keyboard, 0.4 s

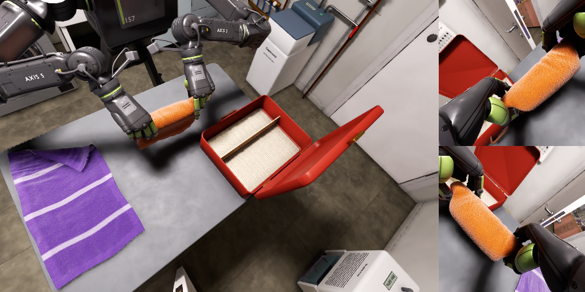R -128 579 323, 8 100 -4, 78 -9 -62, 19, tips 16 29 124, 23 72 125, 7 54 128, -10 43 56, -22 42 51. L 13 575 433, 4 100 -8, -43 9 90, 16, tips 19 -36 123, 23 -86 128, 7 -48 126, -10 -43 56, -22 -42 51. Base. Camera 737, 15 88 45, 99 -16 0

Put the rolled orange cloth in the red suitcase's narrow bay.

R> d80 r3 w48 x15 L> d81 r2 w47 x14
